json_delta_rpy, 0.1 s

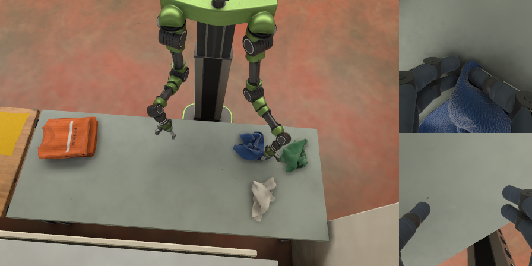R 404 -255 943, 1 0 -100, -57 -82 0, 80, tips 0 -49 146, 12 48 147, -12 48 147. L 468 415 816, 0 0 -100, 64 -77 0, 11, tips 0 12 143, 12 -15 146, -12 -16 146. Base. Camera 1116 -14 2599, -40 -2 -91, -8 100 2

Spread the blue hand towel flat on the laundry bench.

{"right": {"grip": 0.64}, "left": {"position": {"x": 0.5, "y": 0.2, "z": 0.6}, "grip": 0.24, "thumb": {"thumb_x": 0.0, "thumb_y": 2.4, "thumb_z": 0.2}, "index": {"index_x": 0.0, "index_y": -1.7, "index_z": 0.2}, "middle": {"middle_x": 0.0, "middle_y": -1.7, "middle_z": 0.2}}}
